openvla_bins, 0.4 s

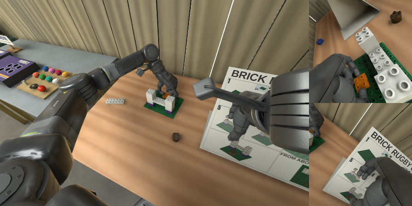R 197 57 324, 8 65 76, 47 -70 55, 49, tips 15 15 124, 23 79 125, 6 79 125, -10 41 66, -22 39 60. L 63 -32 656, 2 67 74, -87 -35 34, 16, tips 17 -24 106, 18 -67 107, 6 -44 67, -10 -42 60, -22 -40 54. Base. Camera 500, -8 -64 -76

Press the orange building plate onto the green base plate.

128 128 128 128 128 128 130 128 128 128 128 128 128 128 128 128 128 128 128 128 128 128 129 131 131 131 124 128 35 128 128 128 128 128 128 128 128 128 128 128 128 128 128 128 128 128 128
